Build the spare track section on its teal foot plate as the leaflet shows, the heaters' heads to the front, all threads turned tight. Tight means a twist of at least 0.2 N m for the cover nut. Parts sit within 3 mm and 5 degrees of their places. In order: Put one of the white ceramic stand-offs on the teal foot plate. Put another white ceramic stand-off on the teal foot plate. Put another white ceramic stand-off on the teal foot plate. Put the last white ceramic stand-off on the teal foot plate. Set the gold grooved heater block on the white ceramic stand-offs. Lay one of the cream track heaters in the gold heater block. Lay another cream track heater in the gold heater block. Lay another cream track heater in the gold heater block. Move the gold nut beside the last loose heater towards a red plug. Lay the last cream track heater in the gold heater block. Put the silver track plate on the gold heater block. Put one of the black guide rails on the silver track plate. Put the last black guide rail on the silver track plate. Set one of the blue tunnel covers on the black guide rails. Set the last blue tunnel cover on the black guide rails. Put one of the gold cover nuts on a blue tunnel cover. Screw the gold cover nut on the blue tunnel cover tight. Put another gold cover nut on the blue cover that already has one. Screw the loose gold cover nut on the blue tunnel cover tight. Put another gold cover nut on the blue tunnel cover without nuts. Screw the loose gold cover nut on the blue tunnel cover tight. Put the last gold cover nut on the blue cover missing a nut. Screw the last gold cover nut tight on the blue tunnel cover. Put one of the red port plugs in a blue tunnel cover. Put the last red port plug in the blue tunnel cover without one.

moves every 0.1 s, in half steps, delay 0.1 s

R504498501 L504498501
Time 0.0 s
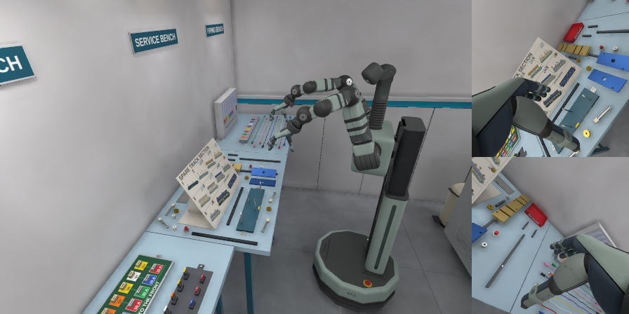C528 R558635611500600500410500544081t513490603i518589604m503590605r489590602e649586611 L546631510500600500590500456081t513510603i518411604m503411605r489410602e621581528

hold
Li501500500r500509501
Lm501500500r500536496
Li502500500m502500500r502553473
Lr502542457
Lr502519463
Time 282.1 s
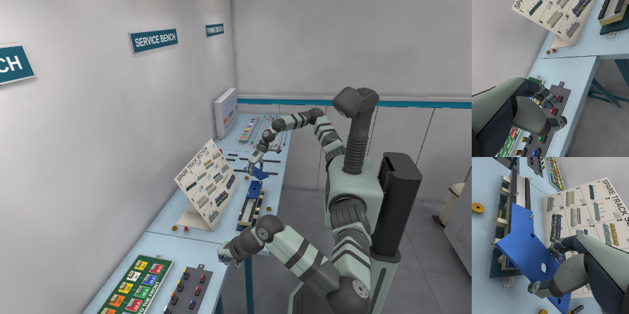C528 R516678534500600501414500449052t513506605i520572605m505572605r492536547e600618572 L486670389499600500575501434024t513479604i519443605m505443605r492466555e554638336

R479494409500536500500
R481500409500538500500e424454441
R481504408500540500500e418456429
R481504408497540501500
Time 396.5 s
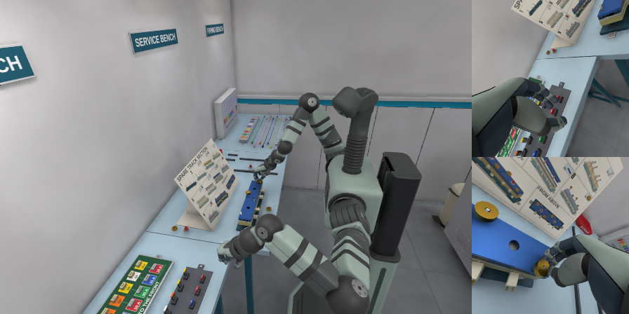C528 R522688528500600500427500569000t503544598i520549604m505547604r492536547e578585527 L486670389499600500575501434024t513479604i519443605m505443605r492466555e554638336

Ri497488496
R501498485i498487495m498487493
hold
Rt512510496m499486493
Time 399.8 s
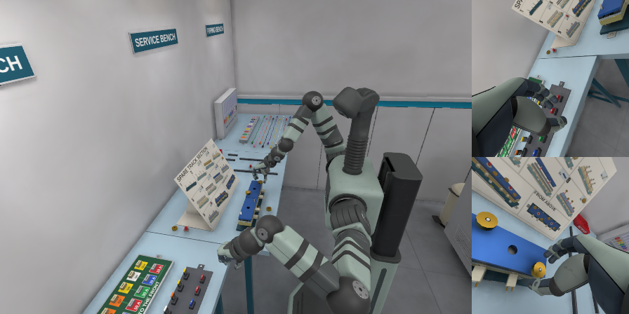C528 R522684527500600499426501567038t514513605i520564605m505563605r492534555e581583526 L486670389499600500575501434024t513479604i519443605m505443605r492466555e554638336

Rt498500500
Rt499503500
Ri500499500m500499500
Rt500511498i500495499m500495499r500500499
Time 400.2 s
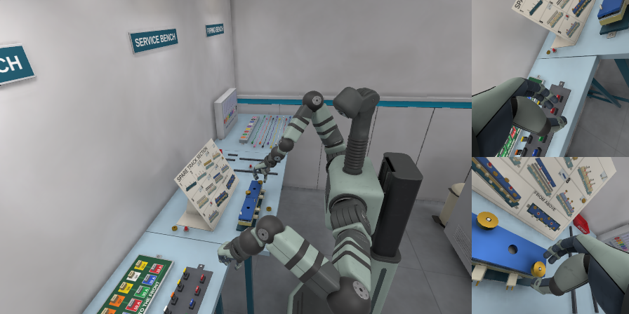C528 R522683526500600500426501567035t513514605i520562605m505562605r492534555e582583526 L486670388499600500575501434024t513479604i519443605m505443605r492466555e554638336

Rt500502500i500501500m500501500r500499500
Ri500502500m500502500
Rr500500501
hold
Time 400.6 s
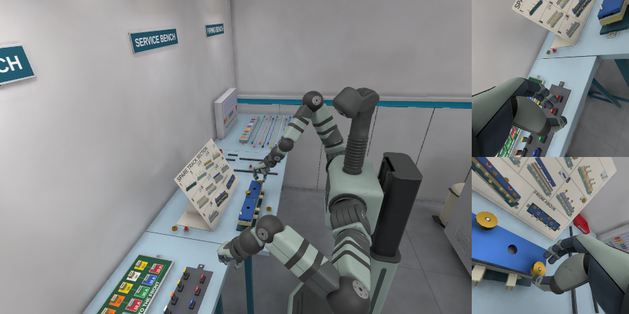C528 R522683526500600499426501567032t513517605i520562605m505562605r492533555e582583526 L486670388499600500575501434024t513479604i519443605m505443605r492466555e554638336

hold
R501500503500484500500
R501500503500466500500
R505500504499454502500
R505498504499444502500
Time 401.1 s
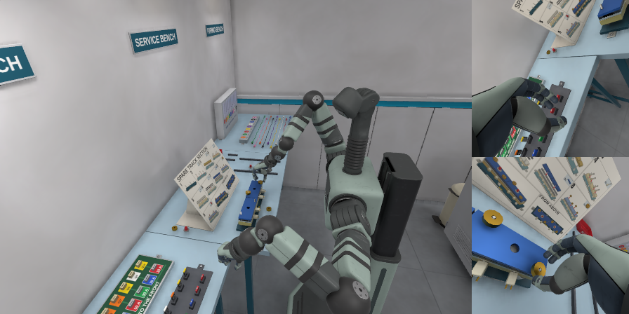C528 R522683526501600500418501557033t513517605i520562605m505562605r492534556e584584530 L486670388499600500575501434024t513479604i519443605m505443605r492466555e554638336

R503498503500440500500
R501500503500440500500e541538584
R501500503500440500500
R503500503500440500500
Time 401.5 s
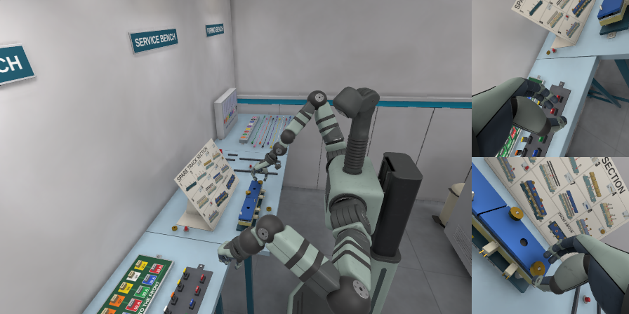C528 R522683526500600499402500517033t513517605i520562605m505562605r492534556e593589547 L486669388499600500575501434024t513479604i519443605m505443605r492466555e554638336

R504498501500440500500
R504498501502442501500
R503500503502448501500
R502500501500460500500
